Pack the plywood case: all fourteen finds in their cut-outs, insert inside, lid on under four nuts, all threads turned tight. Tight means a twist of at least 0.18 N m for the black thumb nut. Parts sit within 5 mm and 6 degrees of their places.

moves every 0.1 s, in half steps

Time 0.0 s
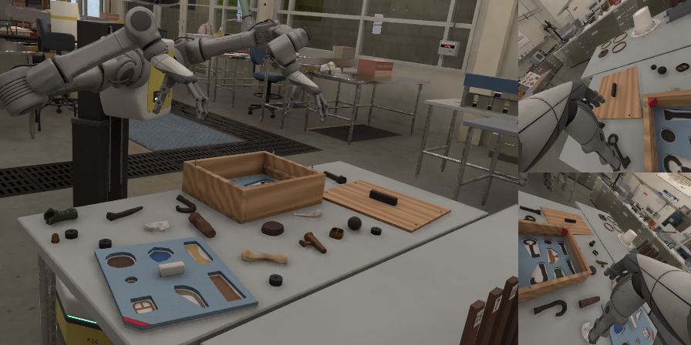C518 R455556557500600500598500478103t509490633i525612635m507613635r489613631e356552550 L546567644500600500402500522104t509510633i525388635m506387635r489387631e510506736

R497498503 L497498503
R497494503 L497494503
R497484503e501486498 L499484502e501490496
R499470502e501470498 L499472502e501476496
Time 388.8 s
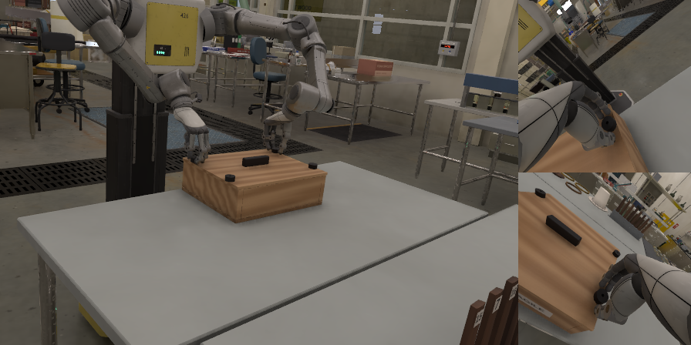C518 R463598599501600498573498431035t514525634i525576635m507576636r489543570e387497576 L526598650498600503573503432035t514475635i526424636m507424635r489456570e540500696

R499498501501382499500r500500501e419466494 L502498504499384501500
R497498500501384499500 L502498504499386501500
R496496499501384499500 L502498504499386501500
R497496500503384497500 L500498506497384500500e539490609
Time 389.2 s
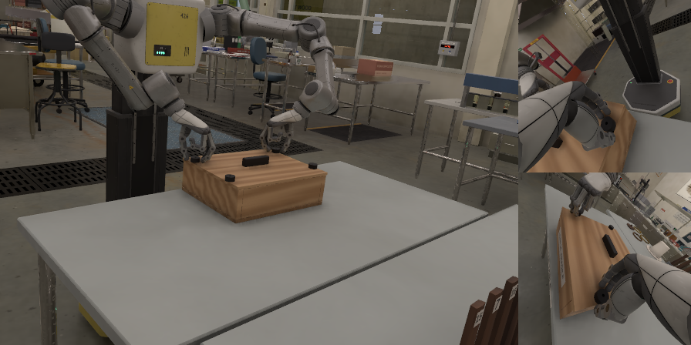C518 R463598599502600499600498507034t514525634i526576635m507576636r489543571e374491575 L526598650497600501600503508035t514475635i526424636m507424635r489456571e551501716

R499496499503384500500 L499496504497384500500
R499498499501384501500 L499498504497384500500
R501496499503384500500e561528501 L499498504497386500500
R500498500503384500500 L499498504497386500500
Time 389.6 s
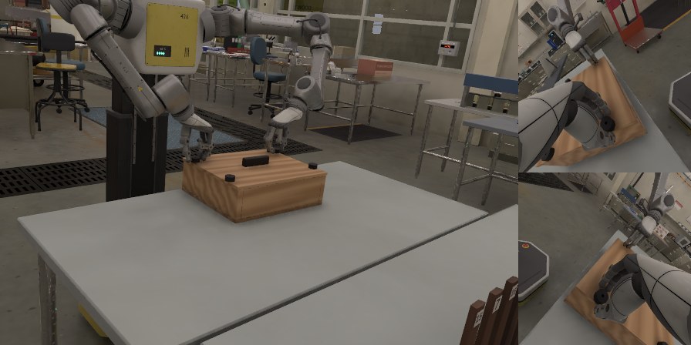C518 R463597599502600501569498572034t514525634i526576635m507576636r489543571e380493575 L526598650499600499569502572035t514475635i526424636m507424635r489456571e555496735

R499498499501384501500 L496496502497384500500
R500498500500384503500 L494496500497384500500
R501498501499384501500 L494496500497386500500e494480468
R501498501499386501500 L497496503499386499500e497526473
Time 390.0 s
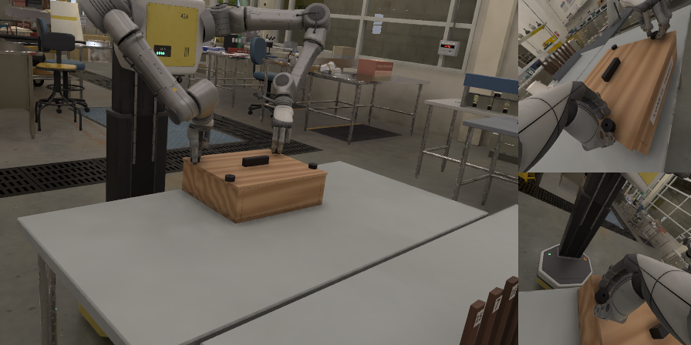C518 R463598599501600503483498599034t514525634i526576635m507576636r489543571e400497578 L526597649499600497483503598035t514475635i526424636m507424635r489456571e555488734

R503496503499384501500 L496498507500384497500
R502496504499384501500 L496500507503386497500
R500498503497384503500e599486549 L494500503503386497500e479540410
R499498501497388503500t500502500i500499500m500498500 L494498500503388497500t501497500i500504500m500502500
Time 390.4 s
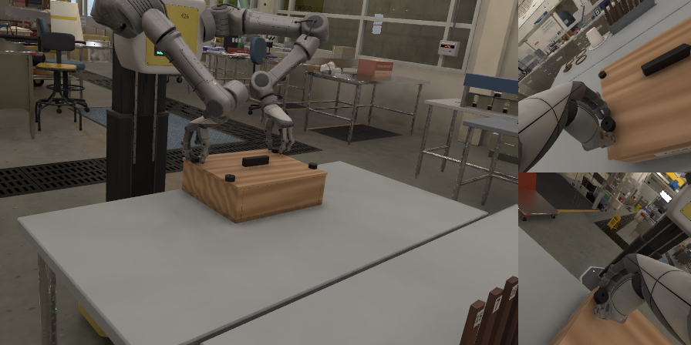C518 R463598599499600502416498554034t514525634i526576635m507576636r489543571e420495586 L526598650501600498416502554035t514475635i526424636m507424635r489456571e553497723

R499496501497398503500t501505500i500495500m500495500 L493498499501400496500t501494500i500507500m500505500e469536412
R499496501499416501500t501505500m500495500 L493498502501418496500t501494500i500507500m500505500
R499496501499450501500t501505500i500495500m500495500 L494496500503450497500t501494500i500507500m500505500
R497498503499480501500t501504500i500495500m500494500 Lt501495500i500507500m500505500
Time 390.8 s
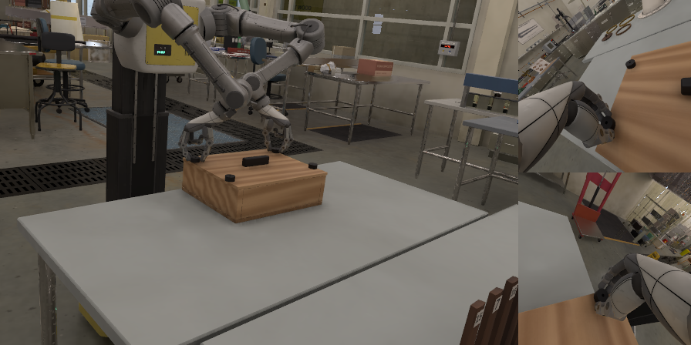C518 R463597599498600501400498509024t515530634i526571635m507571636r489543571e429490593 L526598650502600499400502508023t515469635i526430636m507429635r489456571e548503711

Rt501504500i500495500m500499500 Lt500499500i499502499m500505500
R499498501500504500500t500501499i500499499m500499499 L497498500501504499500t500496499i499505498m500501499
R500498500500532500500t500505498i499498499m500497498r500500498 L496498502501532499500t501493498i499506498m500502499r500500498e506490514
R497500500500564500500r500500497 L496498502499564499500m500501499r500500497e516476536
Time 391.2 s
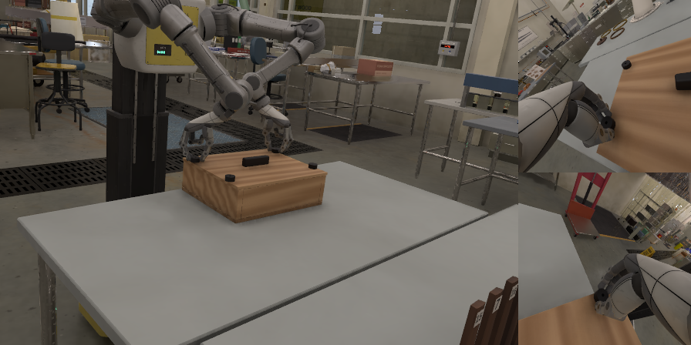C518 R463597599498600501401498516022t515531634i526570635m507571636r489543571e429491592 L526598650503600500401503516021t515469635i526431636m507431635r489456571e549502711

R497498500500592500500r500500497 L499498501497592500500t500494499m500502499
R497498500500606500500r500500497 L499498501499606501500r500500497e528466582
R497498500501614499500r500501498 L497498503500614500500i499505499r500499497
R496498499501616499500r500501498e413516459 L497498503499616501500e520466585
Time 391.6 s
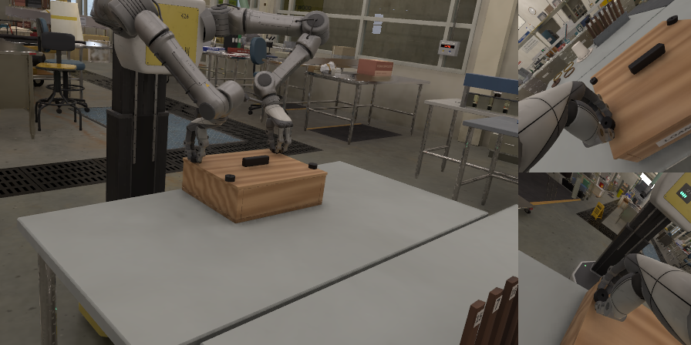C518 R463597599498600502446498584022t515532634i525570635m507570635r489544567e416497585 L526598650503600498445503584021t515469635i527432636m507431635r489456566e554495726

R496498499501614499500t500504499 L499496501499616501500
R496498499500614497500 L499498501499614501500
R494498500500614497500 L499498501500614503500
R494498500500614497500 L499498501500614503500
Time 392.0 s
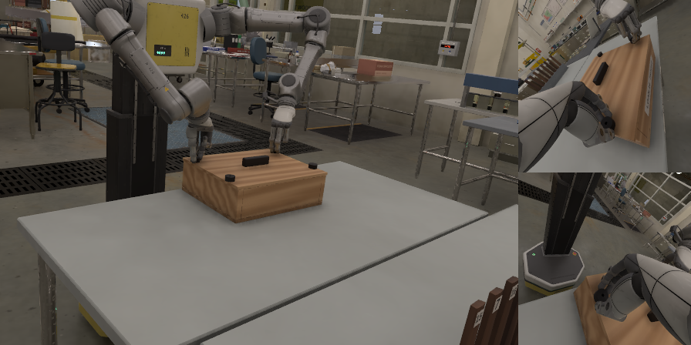C518 R463598599499600502515498599022t515531634i525570635m507570635r489544566e395496577 L526598650501600497515502599021t515469635i526432636m507431635r489455565e556491737

R496500502500614497500e399486484 L500498500500614503500
R496498502500614497500 L500498500500612503500e497530459
R496498502500614497500 L500498500500614503500
R497498503500614497500 L500498500501614501500
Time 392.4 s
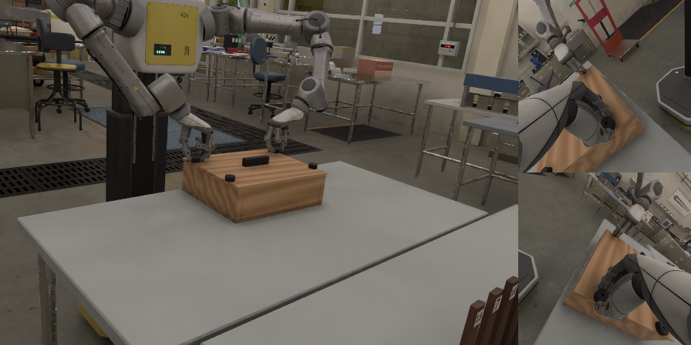C518 R463598599501600502589498546022t515532634i525570635m507570635r489544566e377492575 L526598650498600498589503546021t515469635i527431636m507431635r489455565e555495730

R497498503500614497500 L499498499501614501500
R497498503497614497500 L499498499501614501500
R499498504496614499500 L497498500503612500500
R499498504497614500500e537540498 L496498499503614500500e446508384
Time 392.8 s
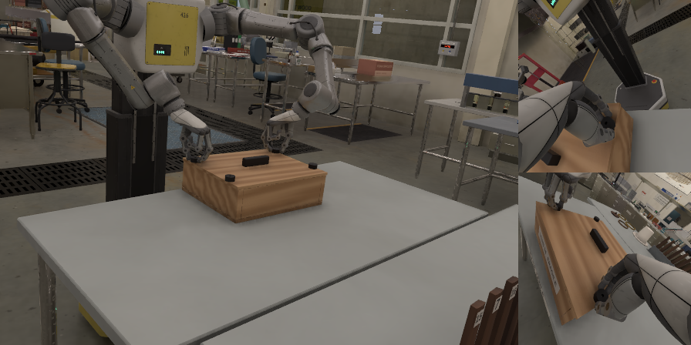C518 R463598599502600500594498465022t515531634i525569635m507569635r489544566e376491575 L526598650497600500594503465021t515469635i526431636m507431635r489455565e548499710

R499498504497614500500 L496498499501614499500
R497498503497614500500e578552506 L496498499501614499500
R499498504496614502500 L496500499503612497500
R500498506497610503500t500505499m500499500r500500499e599544519 L494498500503610497500
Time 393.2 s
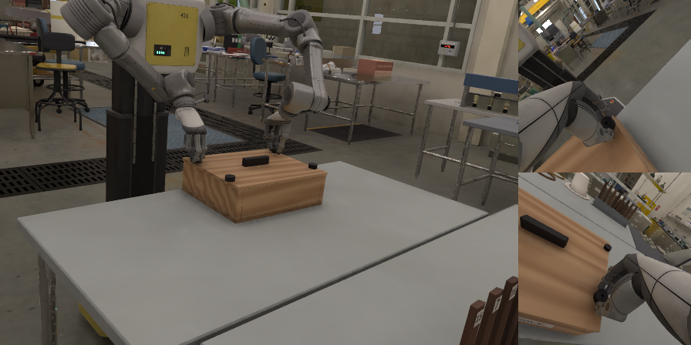C518 R463598599502600499537499407022t515531634i525569635m507569635r489544566e389502576 L526598650498600503538503408021t515469635i526432636m507431635r489455565e537497691

R500498506497598503500 L494498500501600499500
R499498504497582503500 L496498502500584500500
R499498504497548503500e543522515 L496498502500550500500
R500498503497518503500
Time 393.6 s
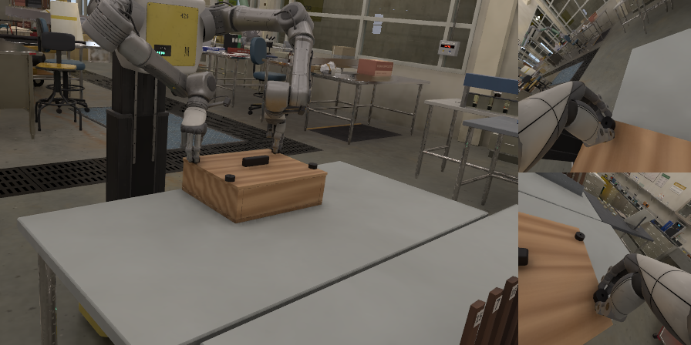C518 R463598599500600498489498401022t515531634i525570635m507569635r489544565e401508579 L526598650500600503489503401021t515469635i527432636m507431635r489455565e531492684

hold
hold
R499494501t500503500i500498500m500499500 L497494500t500495499i499504499m500501500
R499490501t500501500i500499500 L497490500t500498500i500501500
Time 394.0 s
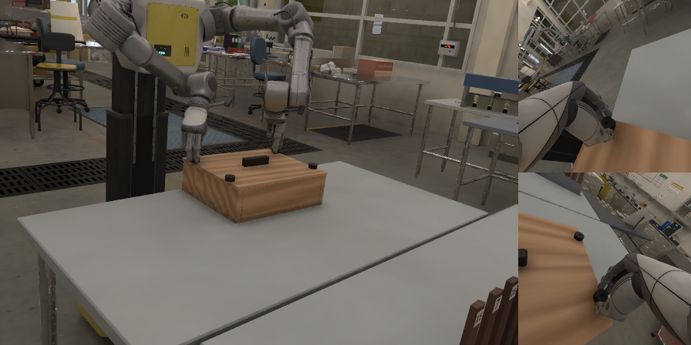C518 R463597599499600498489498401023t515530634i526570636m507569636r489544565e402508580 L526597650500600503490503401022t515469635i527431637m507430636r489455565e531492684

R499490501t500500499i500501500m500501500 L496490502499500499500t500501500i500499500m500500499
Rt500500499 Lm500500499
Rt500499500i500501500 Lt500501500m500499500
Ri500502500m500502500 Lt500502500i500500499m500499500
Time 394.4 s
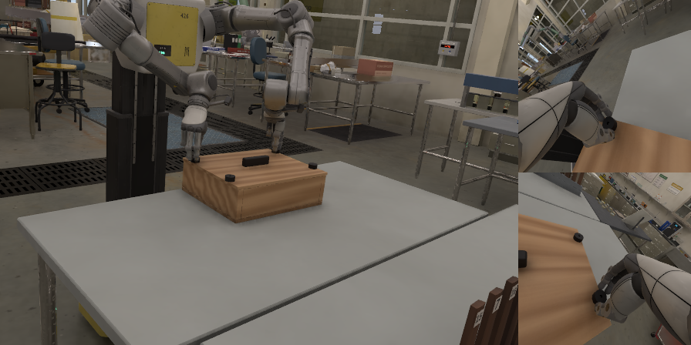C518 R463596599499600498489498401025t515529634i526571636m507570635r489544565e402508579 L526596650500600503490503401024t515470635i527429637m507430635r489455565e531490684

Rt500497500i500503500m500504500 Lt499504500i500498499m500497500
Rt499494500i500507500m500508500r500500502 Lt499506499i499492499m500493500r500501502
Rt499491500i500509500m500510500r500499504 Lt499507499i499491499m500491500r500501504
Rt498489500i500511500m500511500r500499505 L500498503t499508499i499490500m500489500r500501504
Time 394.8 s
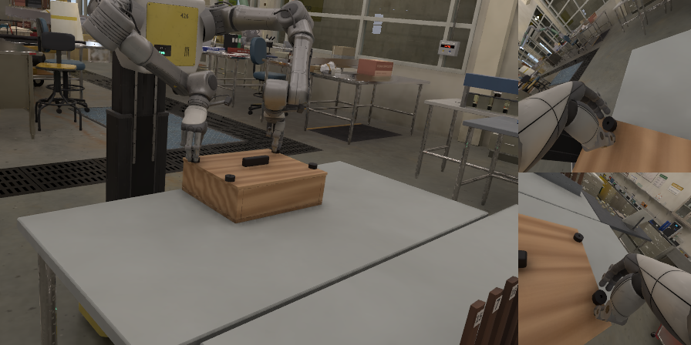C518 R463597599499600498489498401041t514522634i526579636m507580636r489544568e402508579 L526597650500600503490503401039t514477634i526421635m507421635r489456568e531491684

Ri500508500m500508500 Lt499509500i500491500m500489500r500500503
Rr500500502 Li500494500r500500502
Lm500497500
Rr500500501 Lm500501500
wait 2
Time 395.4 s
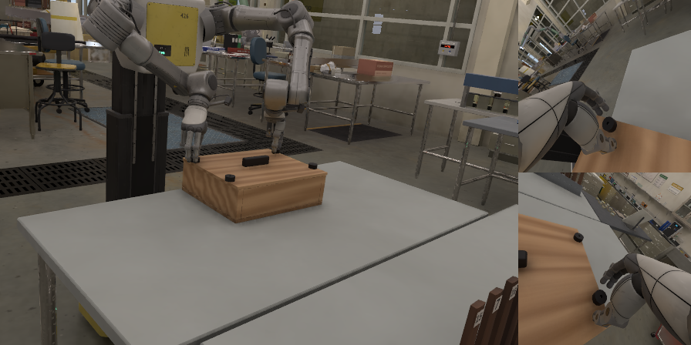C518 R463597599499600498489498401054t513515634i526586636m507586636r489543571e402508579 L526596650500600503490503401054t513484634i526414635m507414635r489456571e531491684

hold
hold
hold
R500498503
L500498503
R500496503
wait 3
R500504503499500499500 L499502504
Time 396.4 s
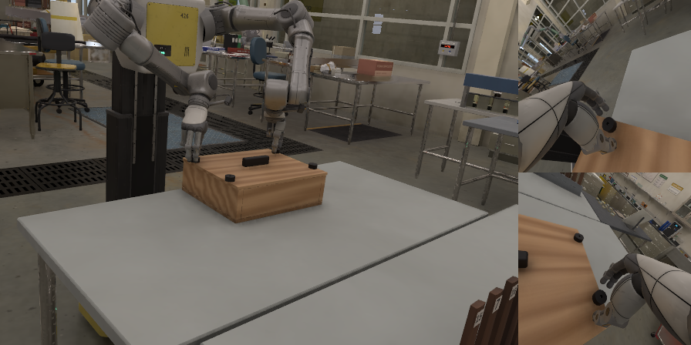C518 R463596599499600498489498401054t513515634i526586636m507586636r489543571e402507579 L526596650500600503490503401054t513485634i526414635m507414635r489456571e531491684

R500508503 L499506504
R497506503 L500506503
hold
hold
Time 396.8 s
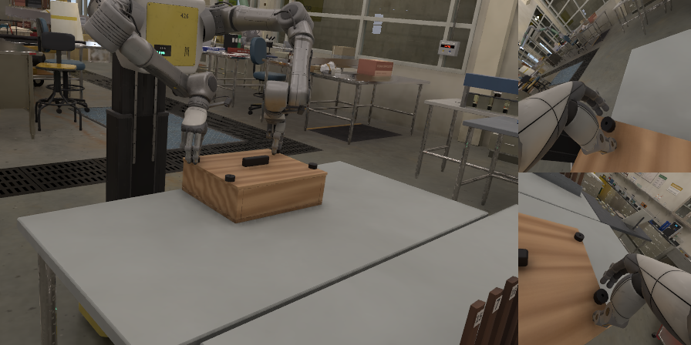C518 R463598599500600497489497401054t513515634i526586636m507586636r489543571e402509580 L526598650500600503490503401054t513485634i526414635m507414635r489456571e531491684

hold
Rt501504500i500496500m500496500 Lt501496500i500504500m500503500
R500500503500494500500t501505500i500495500m500495500 L499498501500494500500t501495500i500505500m500505500
R499500501500466500500t501505500i500494500m500495500 L499498501500468500500t501495500i500505500m500505500
R499498501500436500500t501504500i500494500m500495500e461472486 L500498503500436500500t501495500i500505500m500505500
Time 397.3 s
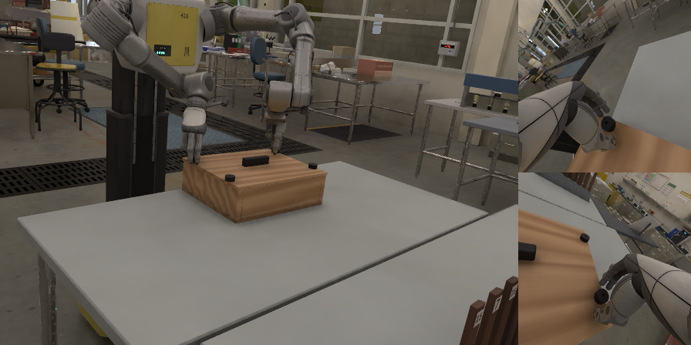C518 R463598599500600497505497400044t514520634i526580636m507581636r489543571e401508579 L526598650500600503505503400044t514480634i526419635m507419635r489456571e532493685

R497498500500410500500t501504500m500495500 L500500503500408500500t501495500i500505500m500505500
R499496501501394499500e418458480 L500498503497394500500t501496500i500504500m500504500
R496498502501386499500t501503500e406454482 L502498504497388500500t500496499r500500499
R496496502501384499500i500497499m500498499 L502498504499386501500t500499500r500500501
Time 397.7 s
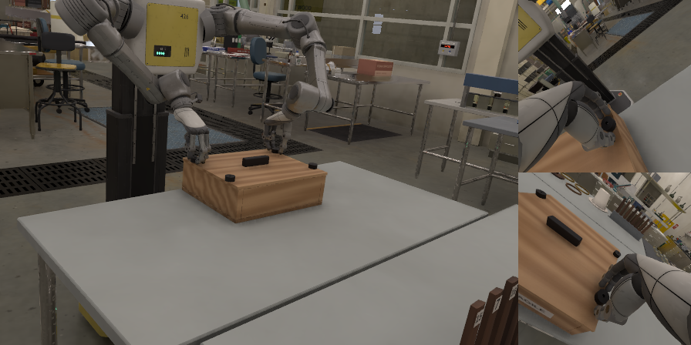C518 R463598599501600498565497424037t514523634i526577636m507576635r489543571e386499575 L526598650499600502565502424035t514475634i526424635m507423635r489456571e540499695

R497496500501384499500t500503499m500497499r500500497e419458494 L500498506499386501500
R496498499501384499500t500503499 L500500506499386501500
R497498500501386499500t500500501i500502501m500501501r500500501 L502498504499386501500
R497498500503386500500t500500501i500501500m500501500r500500502 L502498504499384501500
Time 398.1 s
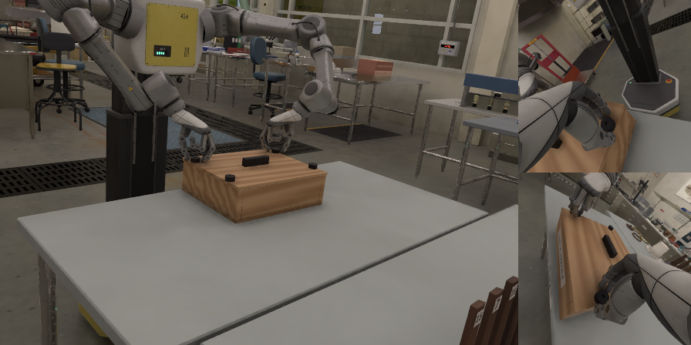C518 R463598599503600499600497507033t514526634i526575635m507575635r489543570e373492575 L526598650498600501600502507035t514475634i526424635m507424635r489456572e550500715

R499498499503386500500t500499501i500502501m500502501r500500502 L500498506497384500500e534486606
R499496499503384500500i500501500m500501500r500500501e545512501 L499498504497384500500
R499496499503384500500 L497496503497386500500
R499498499501386501500 L497498503497386500500
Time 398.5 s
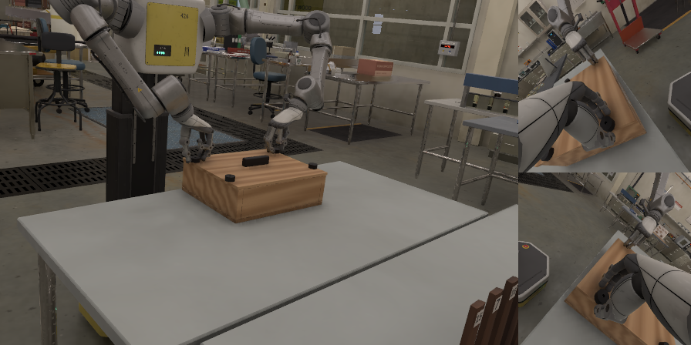C518 R463598599502600502569497572034t514525634i526576636m507576635r489543571e380493575 L526598650498600500569501572035t514475634i526424635m507424635r489456572e555495734

R501498499501386501500 L496496502496386499500
R503498500500386503500 L496496502496386499500
R503496500500384503500 L496496502497384500500e494486473
R501496501499384501500 L496498502499384499500e499522472
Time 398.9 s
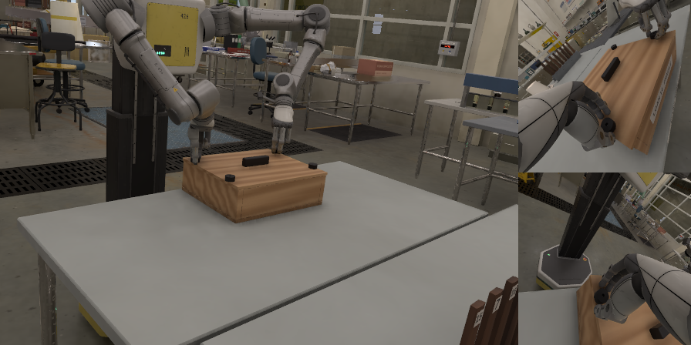C518 R463598599500600503484497599035t514525634i526576635m507576635r489543571e401496579 L526598650499600497483503599035t514475634i526424635m507424635r489456572e555489734

R501496501499386501500 L497500506500386497500e498552466
R502498504499384501500 L496500507503386497500
R502498504497384503500 L496498504503386497500
R499498501497388503500t500503500i500498500m500498500e576494542 L494498500503388497500t500498500i500502500m500502500e474540406
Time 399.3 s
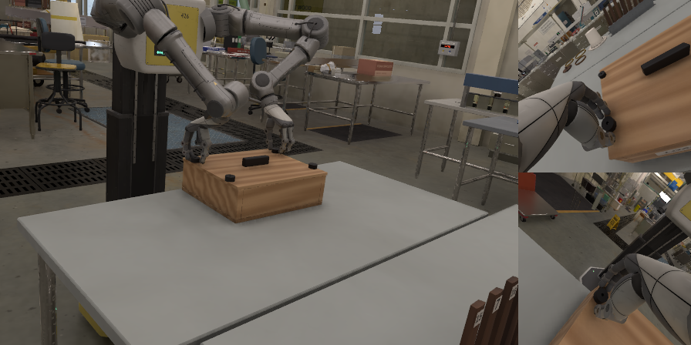C518 R463598599498600502416498554034t514525634i526576635m507576635r489543571e420495587 L526598651501600498416501554035t514475634i526424635m507424635r489456572e554499725

R499496501499400501500t501506500i500495500m500495500 L492498500501400496500t501495500i500505500m500505500
R499496501499416501500i500495500 L493496499501418496500t501495500e472528429
R499496501499450501500t501505500i500495500m500495500 L494496500503450497500t501495500i500505500m500505500
R500498503499480501500t501504500i500495500m500495500 Lt501495500i500505500m500505500
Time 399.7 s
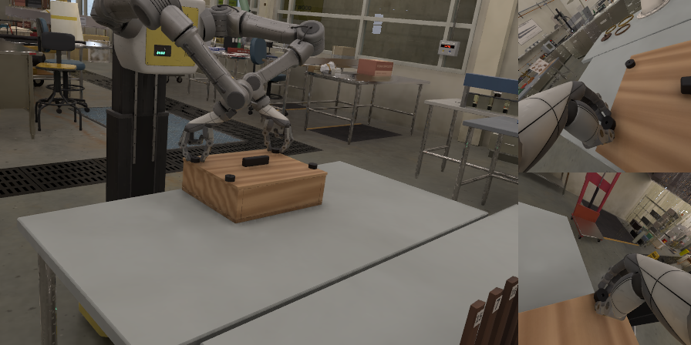C518 R463598599497600501400497509023t515531634i526571636m507571636r489543571e429492592 L526598650502600500400502508024t515469634i526429636m507430635r489456572e549505712

Rt501504500i500494500m500499500 L497498500501496499500i500505500m500505500
R499498501499504501500t500502499i500498499m500499499 L497498500501504499500t500501500i499500500m500505500
R499498501500532500500t500504499i499498499m500497499r500500497 L499498501500532500500t500496499i499503499m500501499r500500499
R499500501500564500500 L499498501500564500500t501494499m500501499r500500497
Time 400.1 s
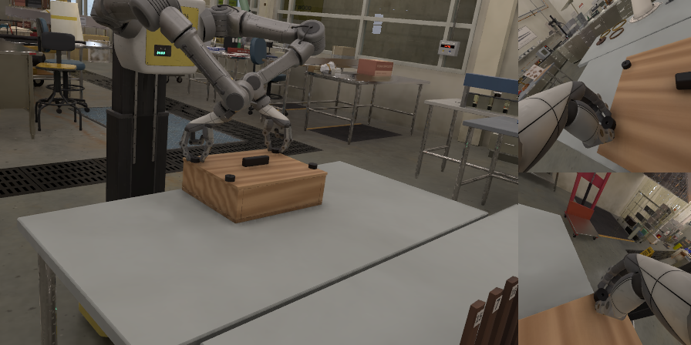C518 R463598599497600501403497523022t516532634i526571636m507571636r489543570e428493592 L526598650502600500403502523022t515469635i526430636m507432635r489456571e549504713

R497498500500592500500m500497499r500500497 L499498501499592499500e524470563
R497498500499606499500t500503499r500501497 L499498501497608500500m500502499r500500497
R497498500500612497500t500504499 L497498503499614501500r500500497e526462591
R497498500501614499500t500504499r500501498 L497498503499616501500
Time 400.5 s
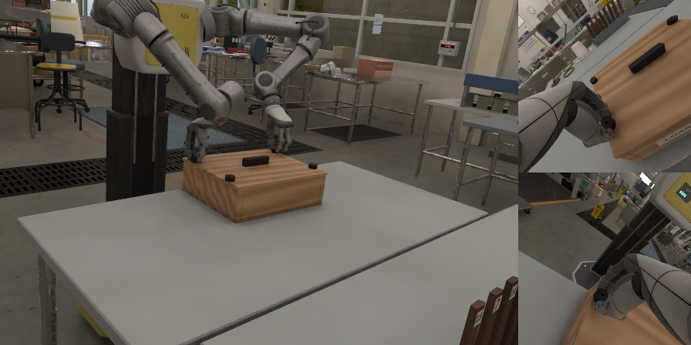C518 R463598599498600502446497584022t515532634i526570636m507570635r489544566e416498584 L526598650502600498445502584021t515468635i526430636m507431635r489456567e554497728

R496500499501614499500 L499498501499616501500t500494498i500503499r500499498e512466567
R494500500501614499500 L499496501499616501500
R496498502500614497500 L497498503499616501500
R496498502500614497500e394488477 L499498501500616503500
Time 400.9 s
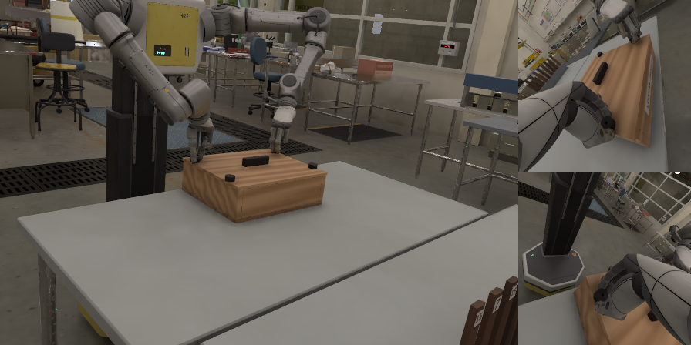C518 R463598599499600502516498599022t515531634i526570636m507570635r489545566e394498577 L526598650501600497515502599021t515469634i526431635m507432635r489455566e556492738

R496498502500614497500 L499496501500616503500
R496500502500614497500 L497496503500614503500
R496500504500614497500 L497498503501614501500
R496498504500614497500 L499498501501614501500
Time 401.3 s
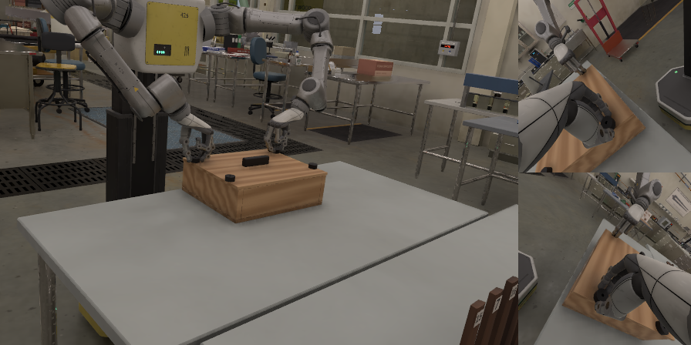C518 R463598599501600502589498545022t515531634i526570636m507570635r489545566e376494575 L526598650499600498589502545021t515468634i526430635m507431635r489455566e554493728

R497498506500614497500 L499498501501614501500
R500498506497614497500 L497498503503614500500
R500498506496612499500e527516500 L497498503503614500500
R497498506497612500500 L497498503503614500500
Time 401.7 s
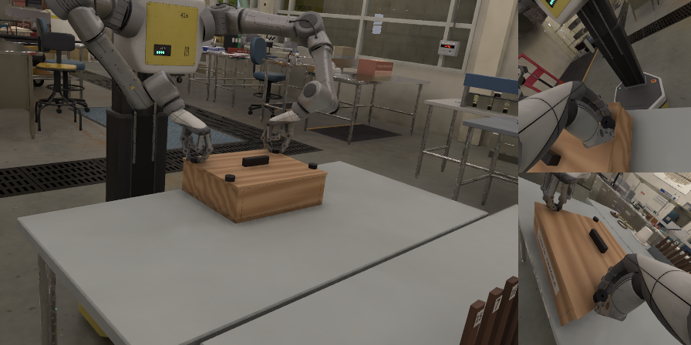C518 R463598599503600501593497465022t515531634i526570635m507569635r489545566e376491575 L526598650497600499593503464021t515468634i526430635m507431635r489455566e547497708

R497500506499612501500r500500499e565540502 L497498503504614498500
R500498506496614502500 L497498503503614497500e448508415
R502498507496614502500t500505499 L497498503501614499500
R502498507496610502500e596546519 L499498504501610499500
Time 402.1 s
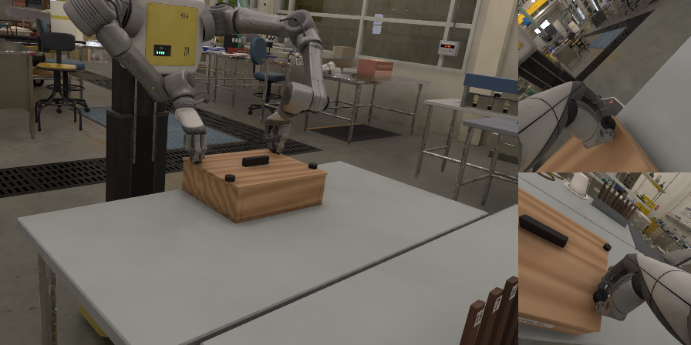C518 R463598599503600499536498407022t515531634i526570636m507569635r489545565e391500576 L526598650498600502536502407021t515469634i526431635m507432635r489455566e537497691

R503498506497598503500 L497498503501598499500
R503498506497580503500e572530522 L497498503501582499500
R503498506497548503500 L499498501501548499500
L499496501501518499500
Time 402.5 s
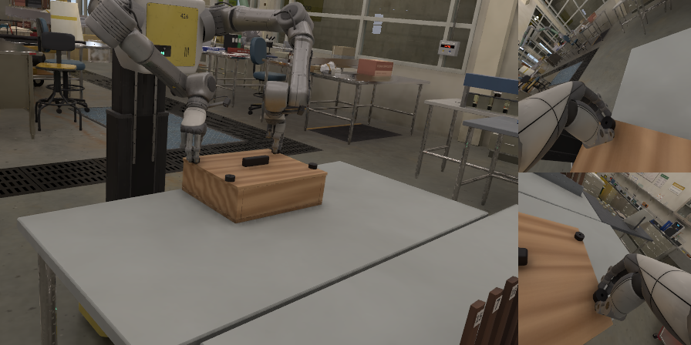C518 R463598599500600498489498401022t515531634i526570636m507568635r489545565e403506580 L526598650500600503489503401021t515469634i526431635m507432635r489455566e531492684

R502498504499502501500t500505499
Rt500505499 L500498503
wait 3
R503498503
Lt500494499r500500499
hold
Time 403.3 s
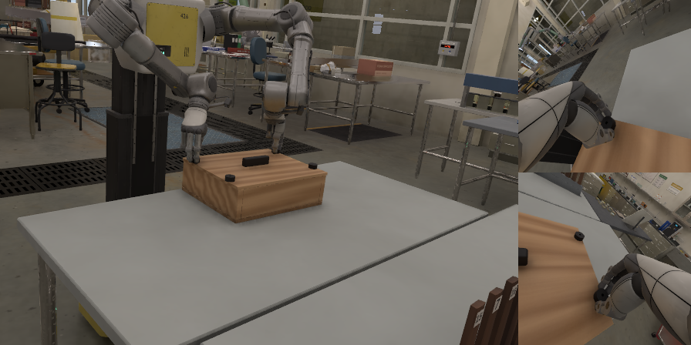C518 R463598599500600497489497401022t515532634i526571636m507569635r489545565e404506580 L526598650500600503488503401021t515469634i526431635m507432635r489455566e531492684

hold
Rt500502500i500499500 Lt500497500i500501500m500501500
Rt500501500i500500501m500499500 L500496503t500500499i500501500m500501500r500500501
Rt500499500i500501500m500501500 L500496503500498500500t500501500i500499500m500499500
hold
R501498501500498500500t500499500i500501499m500502500 Lt500501500i500498500m500498500
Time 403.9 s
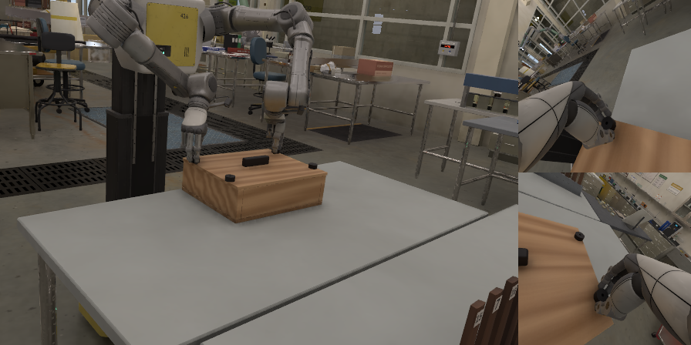C518 R463598599500600497489497401024t515530635i526572636m507570635r489545565e404506580 L526598650500600503489503401024t515470634i526430635m507431635r489455566e531492684

R500498503500492500500t500498500i500502500m500502500 L499498501499494499500
R499498501499468499500t499494500i500505500m500506500 L499498501499468499500t499504500i500495500m500495500
R499498501499438499500m500507500r500499503e463480488 L500498503499438501500m500494500r500501503
R499498501500412500500m500505500r500499505 L502500504499412501500r500501504
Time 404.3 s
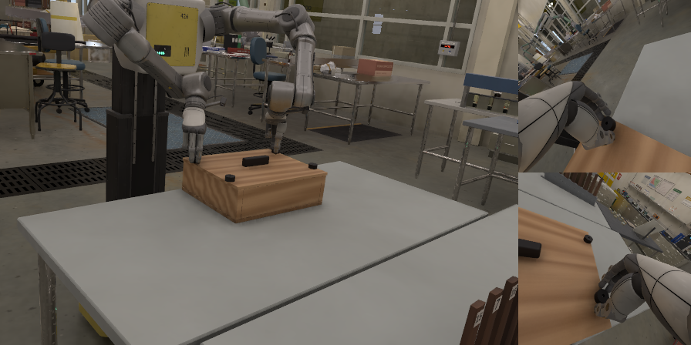C518 R463598599501600497512497401033t514526635i526576636m507575635r489544565e401504579 L526598650500600503512503401032t515473634i526425635m507426635r489456566e533494686

R497498503501396501500m500501500r500499505e421462480 L500500503500396500500m500498500r500501504
R496498502501390499500t500500499r500500503e410458483 L499500504500390500500
R494498500501388499500i500499500r500500502 L500498503499388501500r500500502
R494500500501386499500e419466494 L502498504499388501500
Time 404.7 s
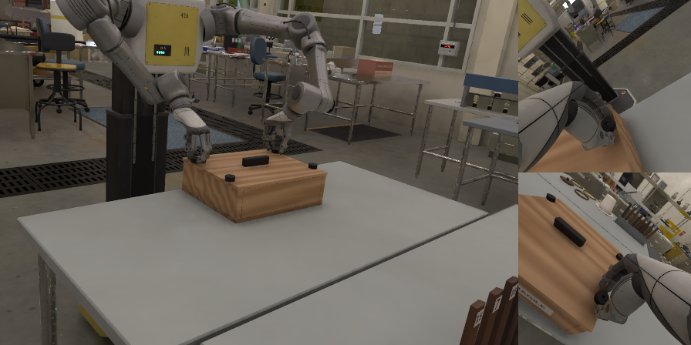C518 R463598599502600498571497429035t514525634i526577636m507576635r489544570e384495575 L526598650499600503571503430034t514475635i526424635m507424635r489457570e542500699

R497498500503388500500 L502498504499388501500
R497498500503388500500 L500498506497388500500e547496597
R497498500503388500500t500500501 L500498506497388500500
R496498499503388500500 L499498504497388500500
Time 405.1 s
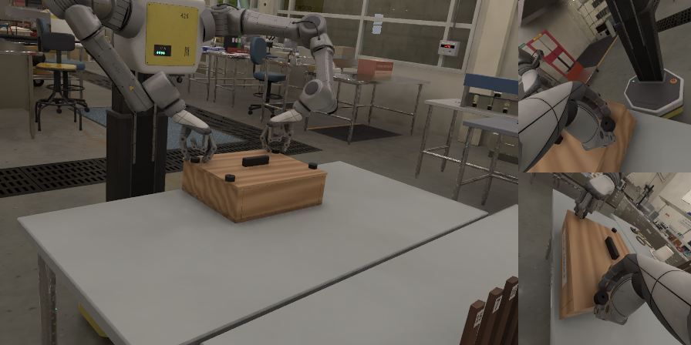C518 R463598599502600500599498513035t514525634i526576636m507576635r489543571e375491575 L526598650498600501599502513034t514475635i526424635m507424635r489456571e552498719

R497498497503388500500 L499498504496388502500
R499498499503388500500 L499498504496388502500
R500498500501390501500 L497498503497388500500
R500498500501390501500 L497498503497388500500
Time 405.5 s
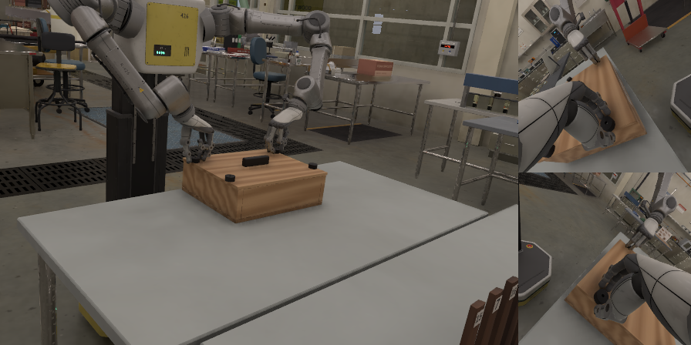C518 R463598599502600502567497575034t514525635i526576636m507576635r489543571e383495575 L526598650498600499567502574034t514475635i526424635m507424635r489456571e556494736

R501498501501388501500 L496496502497390500500
R501498501501388501500 L496496502497388500500
R501498501500388503500 L494496500499388499500e496510472
R501498501499388501500 L497498503500388497500
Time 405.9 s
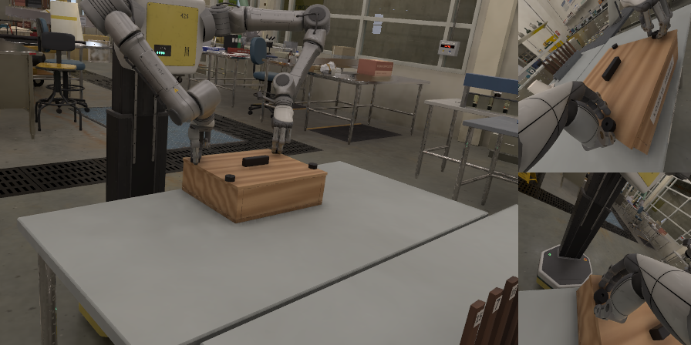C518 R463598599500600503482497598034t514525634i526576636m507576635r489543571e403498579 L526597650499600497482503598034t514475635i526424635m507424635r489456571e555490734

R502498504499388501500 L496500507503390497500
R502498504499388501500e603494544 L496500504501388499500e483536417
R500498503497392503500t500503500i500497500m500499501 L494500500503390497500t501497500i499502500m500502500
R500498503497402503500t501506500i500494500m500496501 L493498499501402496500t501494500i499505500m500505500e473532414
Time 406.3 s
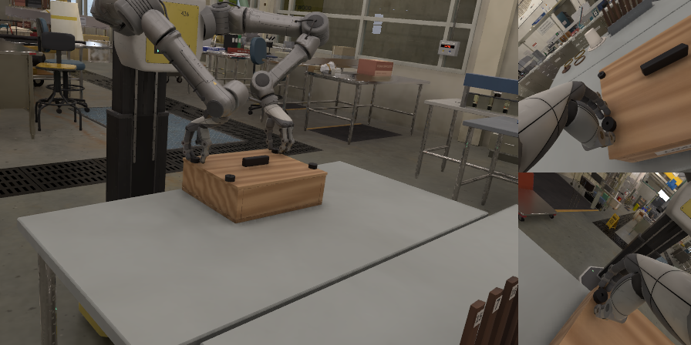C518 R463597599499600502423498564034t514525634i526576636m507576635r489543571e422495587 L526598650500600498423501563034t514475635i526424635m507424635r489456571e552497721

R499500504500418503500i500494500m500495500e553488534 L493500502501420496500t501494500i500505500m500505500
R499498504500450503500t501505500i500494500m500494500 L496496502501452496500t501495500i500505500m500505500
R499498501499480501500t501504500i500499500m500494500 L497496500503482497500t501495500i500505500m500505500
Rt500502500m500494500 Lt500499500i500501500m500505500
